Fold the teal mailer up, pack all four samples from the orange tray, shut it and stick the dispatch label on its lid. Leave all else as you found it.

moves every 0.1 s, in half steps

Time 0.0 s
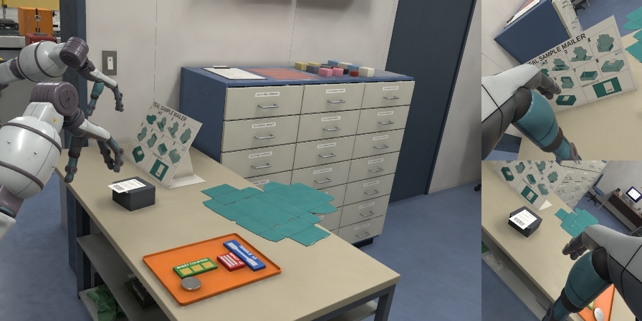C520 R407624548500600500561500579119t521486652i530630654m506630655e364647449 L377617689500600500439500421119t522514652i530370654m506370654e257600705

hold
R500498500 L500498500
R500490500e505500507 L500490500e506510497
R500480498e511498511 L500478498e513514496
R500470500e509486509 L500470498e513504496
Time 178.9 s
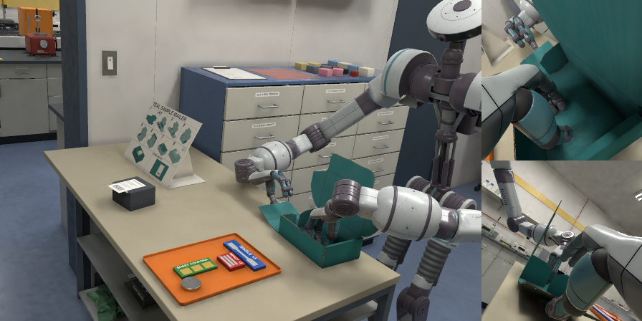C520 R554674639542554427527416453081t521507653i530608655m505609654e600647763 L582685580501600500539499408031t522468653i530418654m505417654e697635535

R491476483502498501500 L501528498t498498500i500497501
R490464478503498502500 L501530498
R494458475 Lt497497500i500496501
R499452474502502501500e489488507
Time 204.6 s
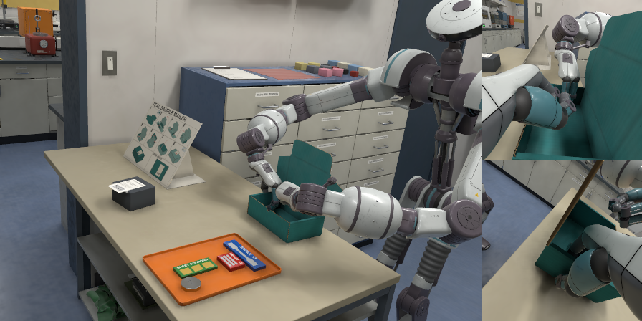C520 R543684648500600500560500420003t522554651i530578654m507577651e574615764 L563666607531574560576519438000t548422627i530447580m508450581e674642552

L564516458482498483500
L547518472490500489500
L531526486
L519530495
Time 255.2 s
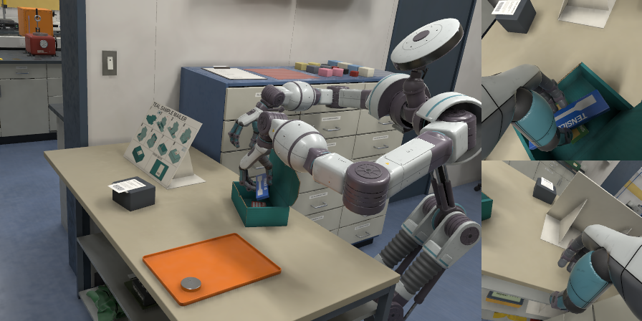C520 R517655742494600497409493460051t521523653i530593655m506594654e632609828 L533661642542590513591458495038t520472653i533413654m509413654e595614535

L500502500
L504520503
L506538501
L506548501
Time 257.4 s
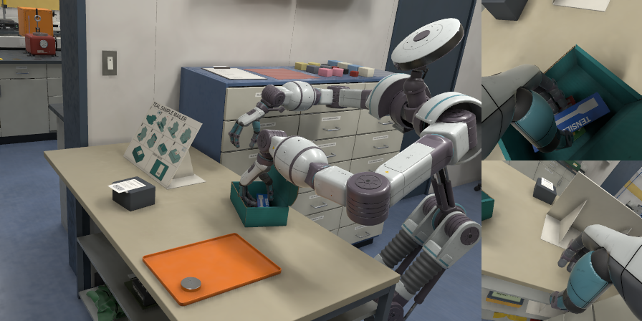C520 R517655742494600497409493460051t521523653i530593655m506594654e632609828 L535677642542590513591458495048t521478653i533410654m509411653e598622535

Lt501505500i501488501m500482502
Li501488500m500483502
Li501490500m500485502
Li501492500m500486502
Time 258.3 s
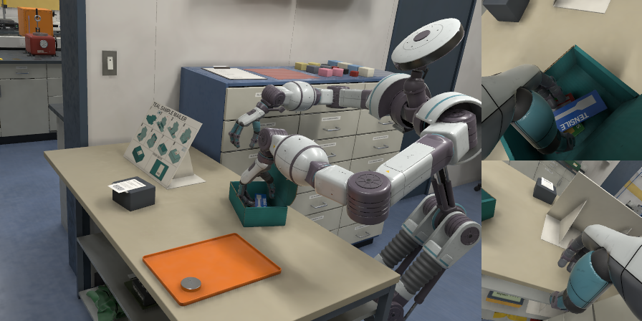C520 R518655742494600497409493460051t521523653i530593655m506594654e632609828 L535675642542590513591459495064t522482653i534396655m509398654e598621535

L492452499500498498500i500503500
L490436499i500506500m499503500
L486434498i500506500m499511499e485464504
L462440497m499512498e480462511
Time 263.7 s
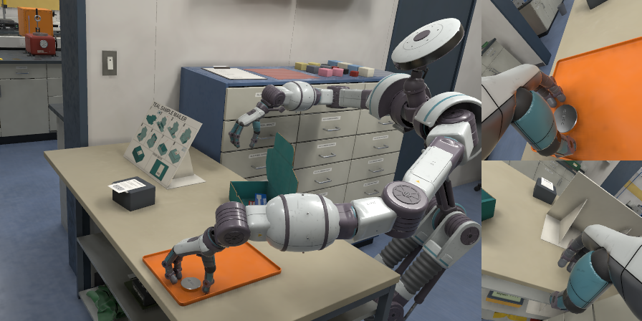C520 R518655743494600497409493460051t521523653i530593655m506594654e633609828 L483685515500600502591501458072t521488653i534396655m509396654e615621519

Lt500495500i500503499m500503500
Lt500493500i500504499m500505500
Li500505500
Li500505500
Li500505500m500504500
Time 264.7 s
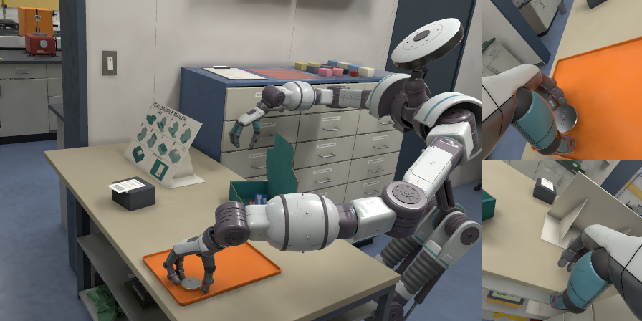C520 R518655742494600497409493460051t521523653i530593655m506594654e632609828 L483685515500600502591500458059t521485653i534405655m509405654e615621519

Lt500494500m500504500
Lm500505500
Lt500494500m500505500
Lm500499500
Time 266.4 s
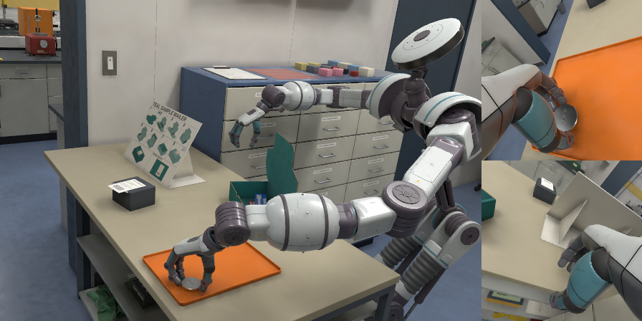C520 R518655742494600497409493460051t521523653i530593655m506594654e632609828 L483685515501600501591500458052t521478653i534405654m509408654e615621519

Lt503465491i498517497m499515496
L500510500t504462489i498518497m499516495
L500504500t503462489i498519496m499518495
L500488500i499520496
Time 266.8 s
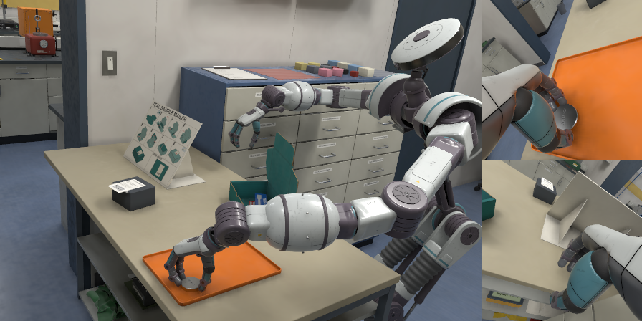C520 R517655742494600497409493460051t521523653i530593655m506594654e633609828 L483685515501600502591500458046t521475653i533406654m508410654e615621519

L500466500
L500440500t503462489
L502428500t504469489i498518496m500514495e504466486
L503424510502502500500t504472491i497516497m500511496
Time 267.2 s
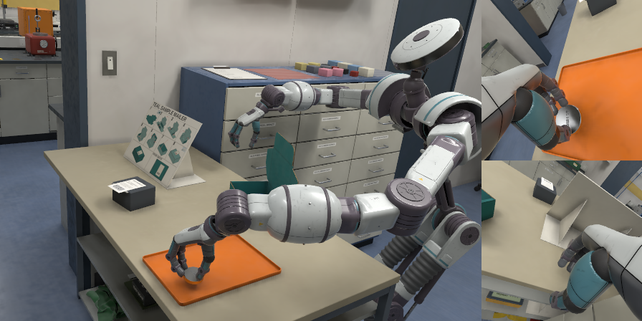C520 R517655742494600497409493460051t521523653i530593655m506594654e632609828 L483675515500600502591500458032t520466652i535411654m508417653e616617517

L508434527502508500500t505468489i497518496m500513496
L516448557500516498500
L524454586500524498500
L530460607502530498500m500512495e509490491
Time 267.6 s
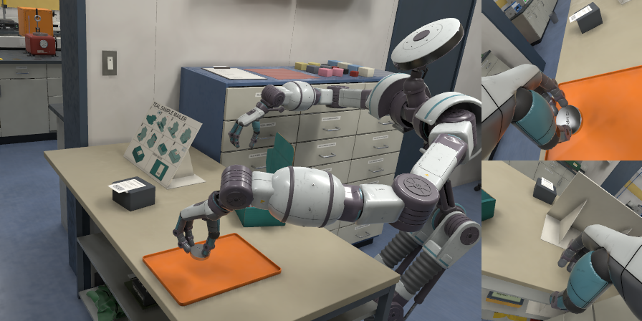C520 R517655742494600497409493460051t521523653i530593655m506594654e633609828 L486663526501600502586500448032t521467652i534412654m508418653e618613514

L534466618503532496500
L536470622503534496500
L535474624503536496500
L535482624503534496500e484502512
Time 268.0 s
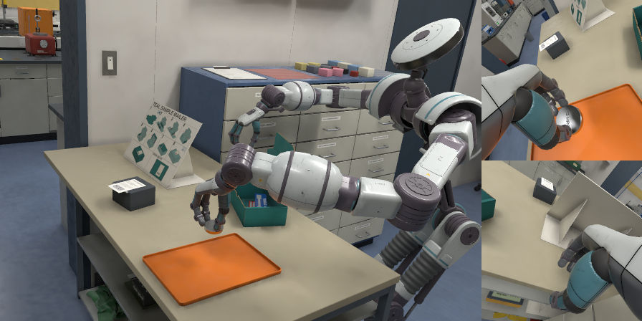C520 R517655742494600497409493460051t521523653i530593655m506594654e632609828 L494656552503600502570499429032t521467652i534412654m508418653e618613514

L535486624503534496500e480502515
L535488624503534496500e475506521
L532494621503534496500e470510526
L530498617503534496500e466510530
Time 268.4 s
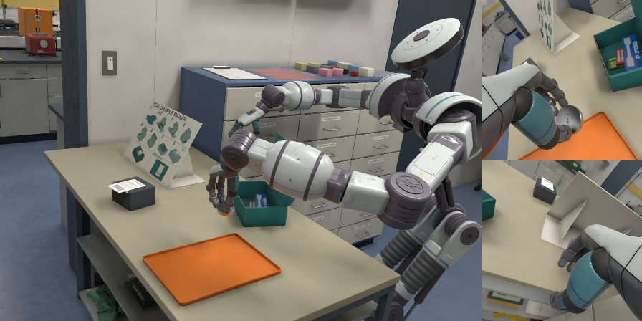C520 R517655742494600497409493460051t521523653i530593655m506594654e632609828 L501654578505600501551499414032t521467652i534412654m508418653e613614518

L526500615503534496500e461512535
L524498614503536496500e456512542
L523498614503536496500e453510548
L524500614503536496500e452510552
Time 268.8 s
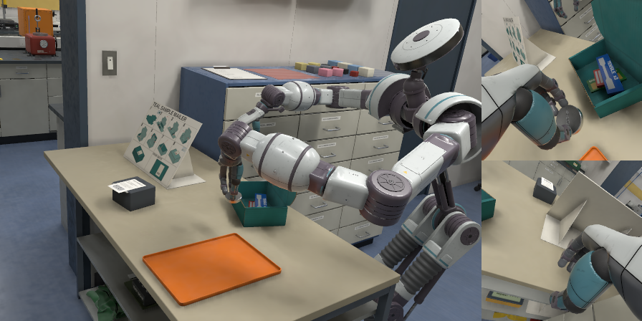C520 R517655742494600497409494460051t521523653i530593655m506594654e632609828 L506654603507600501526499404032t521467652i534412654m508418653e604616526

L527502613502536498500e452510554
L531502613502534498500e454510554
L535500610501530496500e458510555
L541502601500522498500e470510544
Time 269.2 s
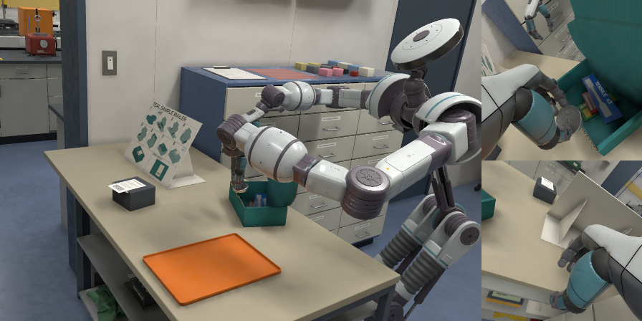C520 R517655742494600497409494460051t521523653i530593655m506594654e632609828 L512654627508600500501500400032t521467652i534412654m508418653e594618538

L547504585500512498500e484510526
L558510563502506498500e501516504
L572520536e521522483
L570524516e530522472
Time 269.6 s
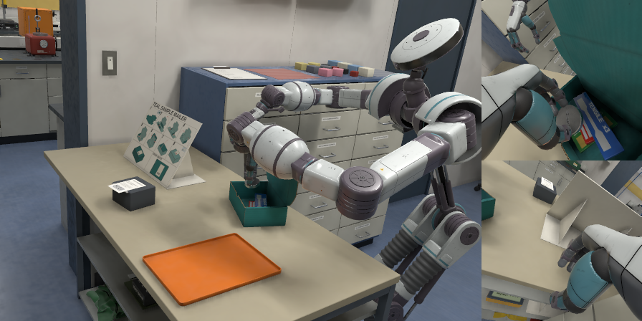C520 R517656743494600497409493460051t521523653i530593655m506594654e632609828 L525657642509600499495500400032t521467652i534412654m508418653e594621540

L558522504e528516474
L536516499
L514506500
hold
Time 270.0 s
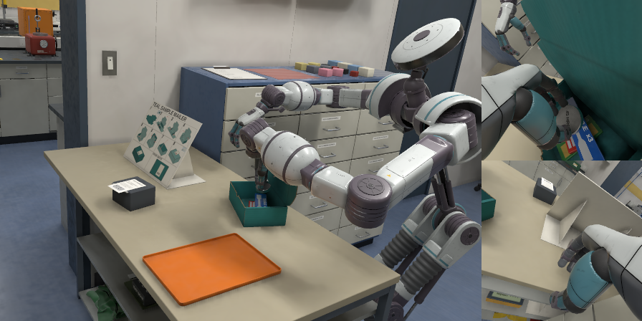C520 R517655742494600497409493460051t521523653i530593655m506594654e633609828 L533661642509600500495500400032t521467652i534412654m508418653e598624536

L500498500
hold
L500508498
L500528500
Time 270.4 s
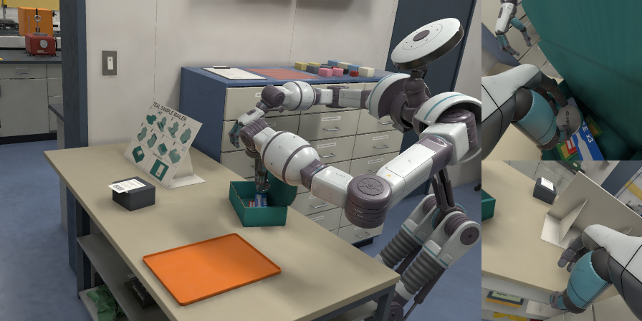C520 R517655742494600497409493460051t521523653i530593655m506594654e632609828 L533661642509600500495501400032t521467652i534412654m508418653e599624536

L502544500
L502550500
L500544500
L500534500
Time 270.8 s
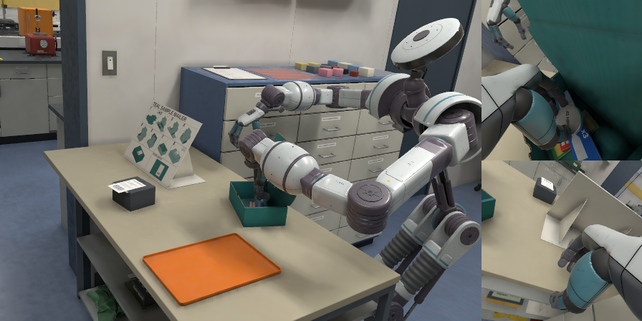C520 R517655742494600497409493460051t521523653i530593655m506594654e632609828 L533671642509600500495501400032t521467652i534412654m508418653e600629536

L500524500
L502522500
L502518500
L500518500
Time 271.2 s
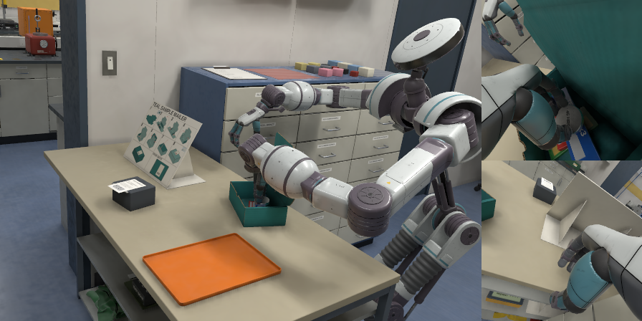C520 R518655742494600497409493460051t521523653i530593655m506594654e633609828 L533674642508600500495500400032t521467652i534411654m508419652e601631537

hold
hold
hold
L500514498t503471491i498515497m501508497
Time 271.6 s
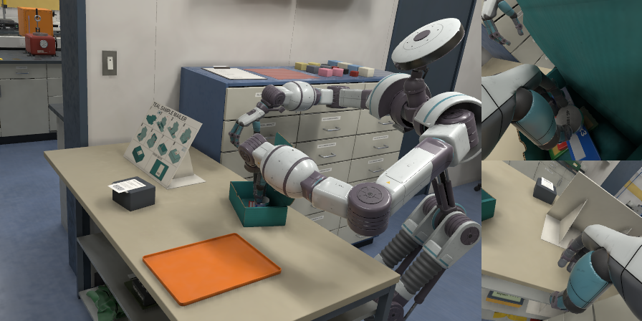C520 R518655742494600497409493460051t521523653i530593655m506594654e633609828 L533674642508600499495500400032t521467652i534411654m508419652e600631537

L500510498t501490497i498504499m501497500
L500506498t500511501i499491501m501484502
Lt500520501i499488500m501480502
L500504500t500523501i500488500m501482501
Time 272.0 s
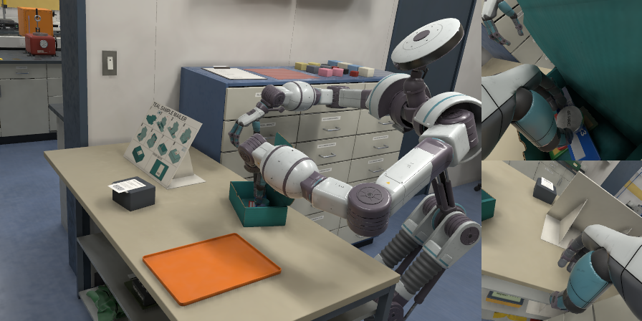C520 R517655742494600497409493460051t521523653i530593655m506594654e632609828 L533675642509600500495500400057t521479653i533401655m509402654e601631537

L500504500500500500500t500521500i500494499m500492500
L500498500t500506500i500498500m500498500e499492496
L502496500t500499500
L500494500t500496500
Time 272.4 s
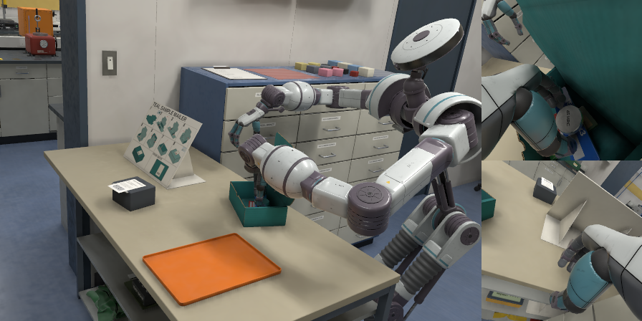C520 R517655742494600497409493460051t521523653i530593655m506594654e632609828 L533675642509600499495500400071t522489653i534397655m509397654e600630536

L498488500t500497500
L498472500
L498454500
L494442499
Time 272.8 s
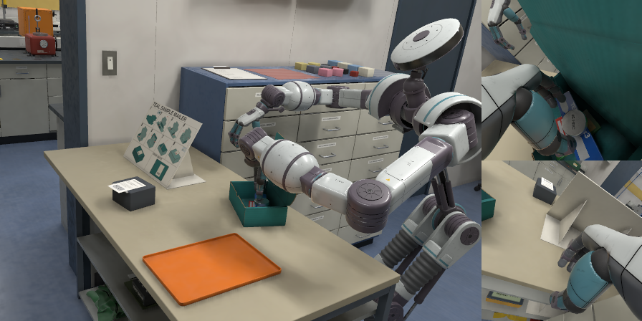C520 R517655742494600497409493460051t521523653i530593655m506594654e632609828 L533667642508600500495500400069t522487653i534397655m509397654e600628536

L486442496
L462448495e476470515
L441456492e468468524
L430466484e468472528
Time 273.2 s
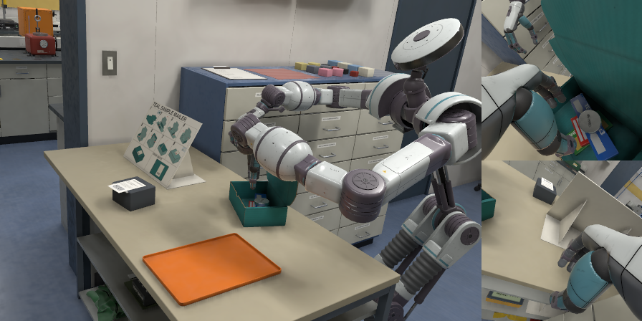C520 R517655742494600497409493460051t521523653i530593655m506594654e632609828 L524656640509600500495500400069t522487653i534397655m509397654e595622539

L433472473500498500500e477478521
L457476450504492503500e504486488
L484482425507484505500e537496451
L511490403511474510500e577510414
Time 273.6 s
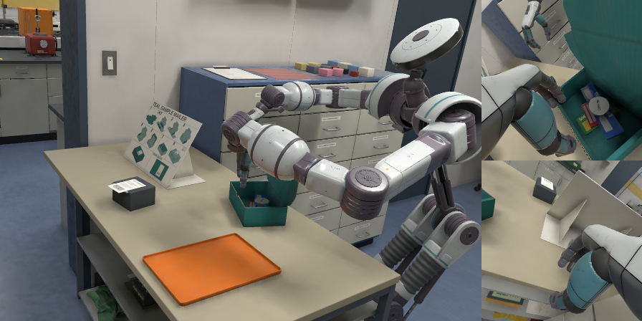C520 R517656743494600497409493460051t521523653i530593655m506594654e632609828 L516652628507600504503504400069t522487653i534397655m509397654e596619537

L527490391516466512500e608512394
L540492388518462513500
L543488391519462511500
L545486393517464508500
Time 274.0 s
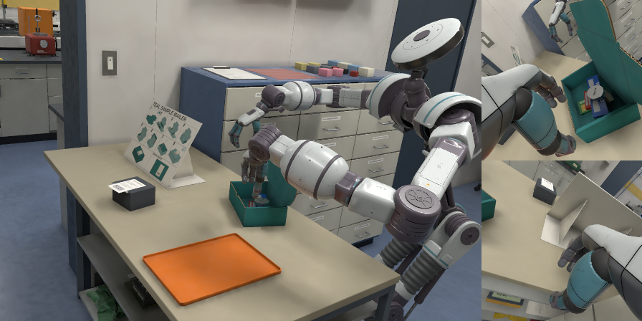C520 R517655742494600497409493460051t521523653i530593655m506594654e633609828 L524649605495598517530518406069t522487653i534397655m509397654e621621515

L545480395517466508500e630482421
L544478403515470506500e622472432
L542480413514472504500e612470447
L535484436510478503500
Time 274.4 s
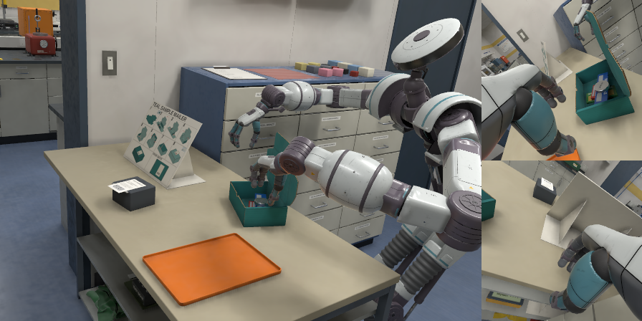C520 R517655742494600497409493460051t521523653i530593655m506594654e633609828 L533644585485596525549529418069t522487653i534397655m509397654e648616500

L526490457506486503500
R500504502500500500500 L513496480504494501500
R498502502
R498500500
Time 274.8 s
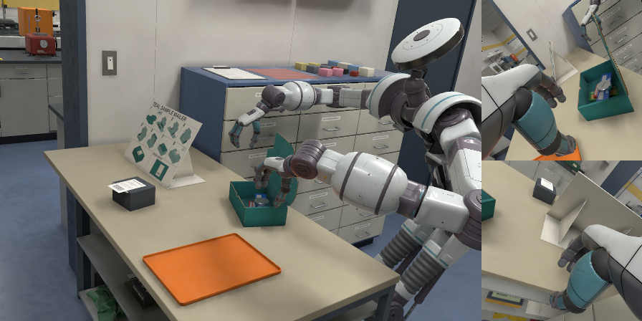C520 R517655742494600497409493460051t521523653i530593655m506594654e633609828 L536643582483595526552531420069t522487653i534397655m509397654e657613497

hold
R503498496500498500500t500501500i500498500m500499500 Lt500498500i500502500m500502500
R509490481498494502500t501500500i500499500m500501500 Lt500495500i500505500m500505500
R513482461493488505500t501507499i500495499m500498500 Lt500492500i500508500m500508500
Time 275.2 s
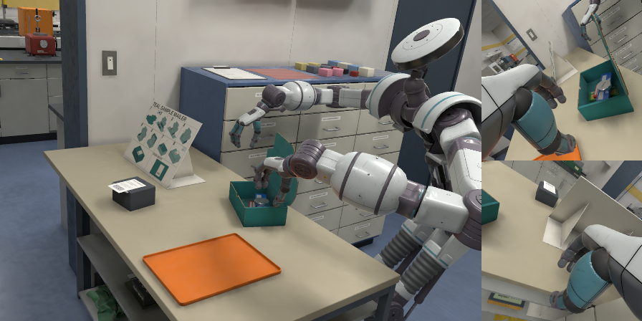C520 R518654739493600495410492457049t521523653i530592655m506594654e633609828 L535643582483595526552531420063t522484653i534401655m509401654e656613497

R521472438489480509500t500500501i500499500m500499500 Lt500490500i500510500m500506500
R527464421484474510500t500501500i500499500m500499500 L502500500500498500500t500496500i500505500m500505500
R532460412483470510500t500509499i500494500m500497500 L512494512502494500500t500497500i500504500m500505500
R535458408483468510500t500501500i501500500m500499500 L526486528506488501500t500502500i500501500m500501500
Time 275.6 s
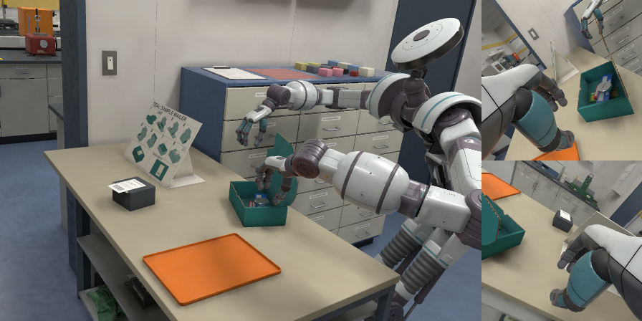C520 R524646722488598483421480442039t522530653i530587654m506591654e632610828 L537643584483595527554532422049t522477653i533408655m509408654e657613497

R535456408483466510500t500502500i500499500m500499500 L540476546510482503500t500494499i500505499m500503499
R537456406480466511500t500495501i500504501 L553470558512476504500t499500500i500501500m500501500
R535456406480468511500i500502500 L559466567514472504500t500498500i500501500m500501500
R535456408480468511500t500497500 L563464569516472504500t500492499i500503499m500504499
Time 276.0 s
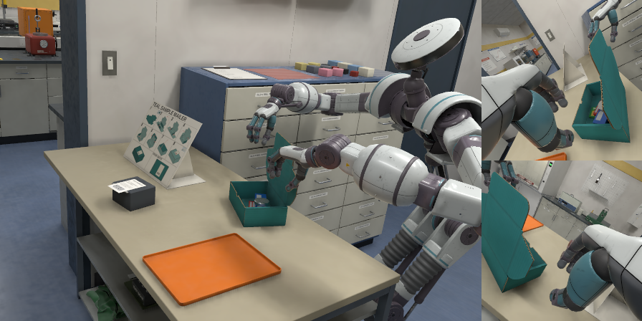C520 R533636701486593467440466428044t522526653i530590655m506591654e627618824 L548636597475592531567539437045t521475653i534410655m509409654e666607494

R532460414481468509500 L561466567516474504500t500499500i500499500m500500501
R529464421483470508500 L554470560514476504500
R523472437487478506500 L540476546512482504500m500498501
R516482456491484505500 L528484530508488501500
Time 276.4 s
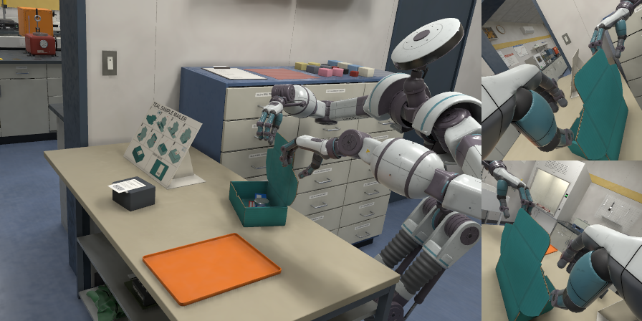C520 R539629686487589455456455422045t522525653i530591654m506591654e620629818 L558630608467588534574546452044t521474653i534410655m509409655e672605493

R509490477 L514492516504494501500
hold
R500500500498500500500
hold
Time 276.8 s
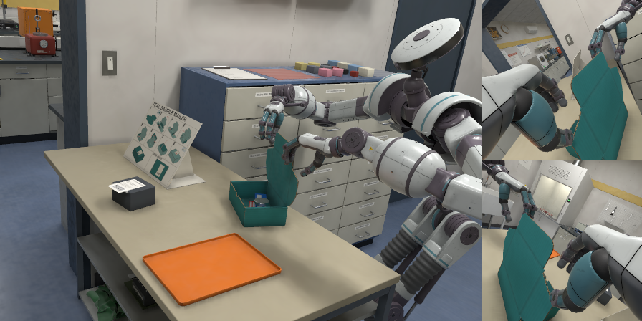C520 R540628684488588454459453422045t521525653i530591654m506591654e619631816 L559629610467588535575547454045t521474653i534409655m509409655e673605493

R500500500
R500504498 L500504500
R503520494 L499520506
R503538490 L498538512e492512503
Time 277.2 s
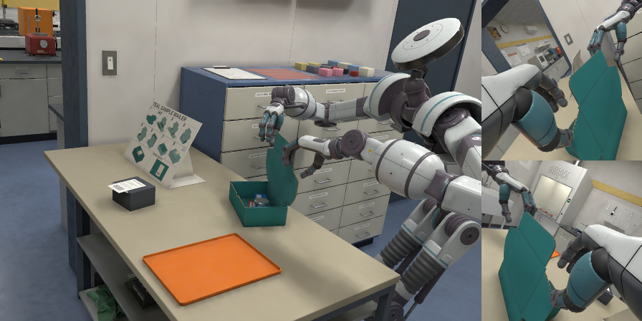C520 R540631683488588454459453422045t521525653i530591654m506591654e619631816 L559632611467588535575547453045t521474653i534409655m509409655e672606493

R502550486 L496550514
R498550484 L492550513
R494538483500496500500 L488538512500504500500
R492520485500492500500 L486522510500508500500
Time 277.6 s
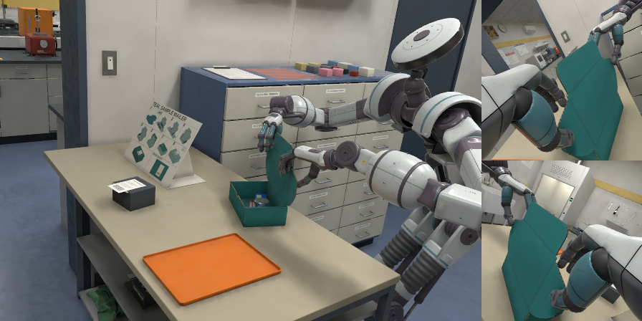C520 R539640680489588453460453421046t522525653i530591654m506591654e620637814 L557641613467588535574547452045t521475653i534409655m509409655e669611494

R489510490500482498500 L487510506500518498500
R489504494500472498500 L488504502500528498500
R489500494500466498500 L486500500500534498500
R489500494500466500500 L488498500502536498500e475514507
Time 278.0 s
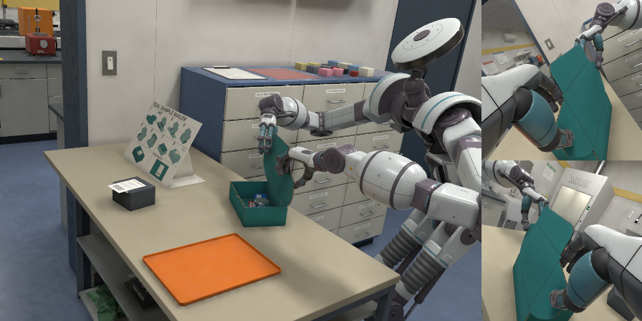C520 R538641678499588452477453415046t522524653i530591654m506591654e613642807 L555642614476588541563546438045t522475653i533410655m509409655e665610495

R491500495500464498500t499501500 L488498500502536498500e472538512
R491500493500462498500 L488500500502538498500e465558521
R486498488500454498500 L484500502502546498500e445566531
R482500483499446496500 L477500505502554498500t498499500
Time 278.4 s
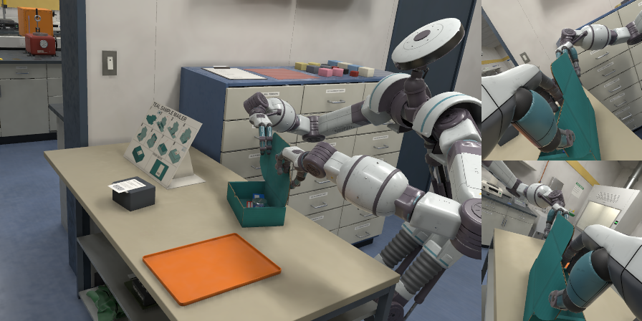C520 R537640677515588454504453412047t522523653i530590654m506591654e602646797 L553642614490588547542547422047t523476653i533410655m509409655e657620499

R479502479497446495500t499506499i500498500 L471500508504554499500t498498500i501499500
R477502475497452495500t500509499i500496500m500498500 L468500512506548499500
R483500465495466495500t500511499i500495500e439502431 L471498522508534499500t498497500
R488496458493480495500t499509499i500497500 L471496532510520499500t498496500
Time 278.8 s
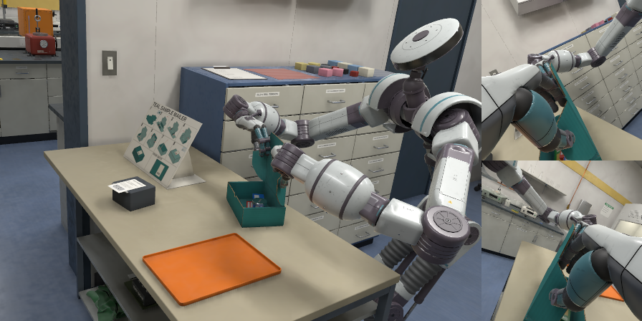C520 R533641671531585457527449419040t523527653i530586654m506589654e587649780 L546641618506585553518551416048t522478654i534409654m509409655e640631509

R498494459492492497500t499506499m500498500 L479496535510510499500
R503494464492498497500t498497500i500505500m500502500 L485496534508504501500t499494499
R503496476 L493498523506500501500t499494499
Rt498498500 L497498508t500493499
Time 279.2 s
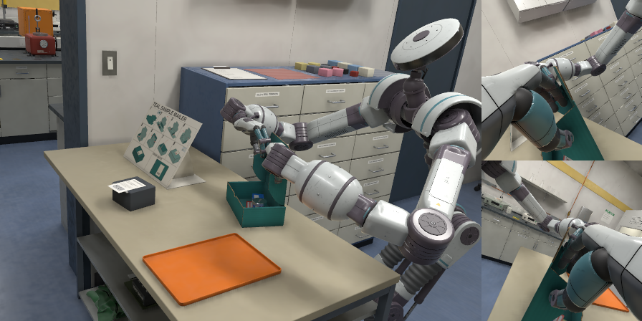C520 R533640665534582455528445421047t522523653i530590654m506591654e584651773 L544641623507582557515556418047t520476653i534409654m509409655e633636514

hold
hold
R497492510486502500500t498502500 L503492490511496508500e524504489
R491482521470504500500t498503500 L507482477522492515500t501495499
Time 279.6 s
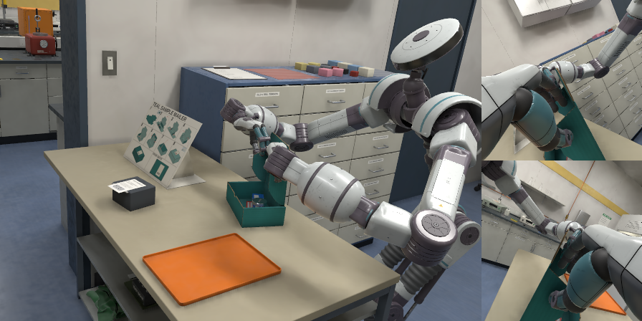C520 R532638666533579449528440425048t521522653i530590654m506591654e585652774 L544639622503579561515560422045t520474653i534409654m509409655e635636513

R487476537459504504500 L513476461531490523500i500501500
R485476548454504510500t499504499 L519476452536490529500
R488486559458502514500t499504499 L524486443532494533500t501498500
R491494561463498517500e534528505 L526494441525500536500t501499500
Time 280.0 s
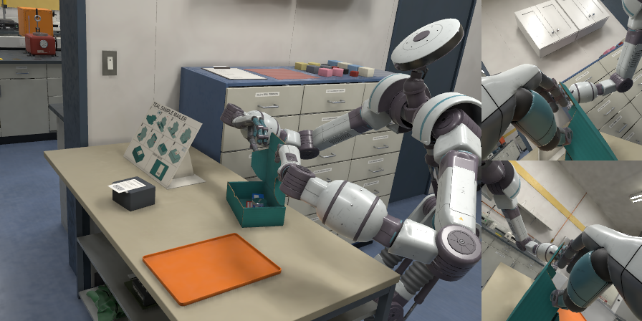C520 R529633676526562426532422446044t520526653i530590654m506591654e593660775 L547634612483562577503578438041t521471653i534410654m509409655e651644511

R506498557469496522500t500501500 L535500452515504536500t501502501
R525502552474496529500t501499500 L545504468507504537500t500504501e557546514
R543506540481498536500 L556506488498504542500e557544514
R548506529484498540500 L558508504494502546500e553528507
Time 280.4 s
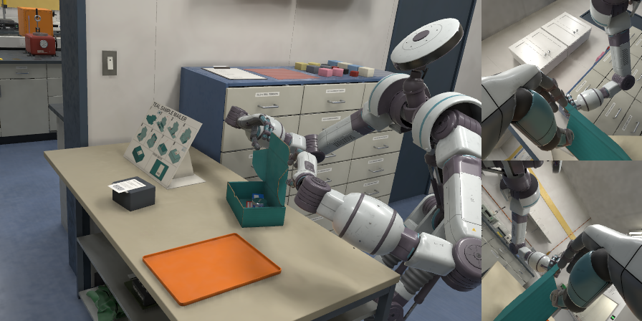C520 R534634685514552416551423461045t521526653i530590654m506591654e602666778 L557634606467551579478577441044t521474654i534410654m509409655e665653513

R540512504484498546500 L538512519489502549500e533522511
R525520477483498550500 L510522532487502551500e505530521
R508528457485498548500 L484530540487502549500e486536528
R499532449490500543500 L472534543488500541500
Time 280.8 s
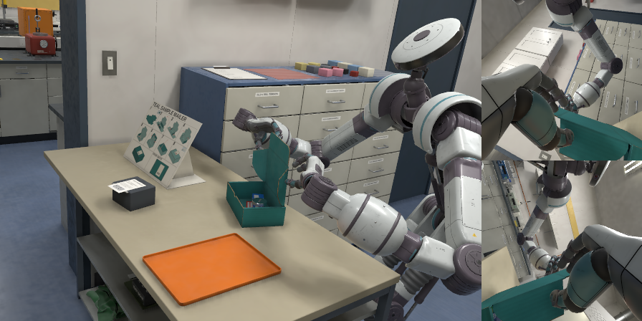C520 R538638679497543410576442470045t521526653i530590654m506591654e608673775 L557639613449543575452558434044t521474654i534410654m509409655e668659516

R491534448498504528500 L466532540488494527500
R487532452504510515500 L465532535490490511500
R485528462505512507500 L468528526494488501500
R486526470506512501500t501500501 L471524518494488497500
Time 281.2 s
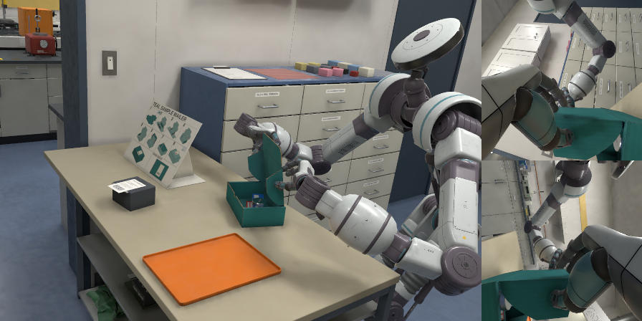C520 R535644670487544411579451464045t521525653i530590654m506591654e608677769 L549645619441543568453550427045t521475654i534410654m509409655e664664521

R490516483 L483514510
Lt500500499
hold
hold
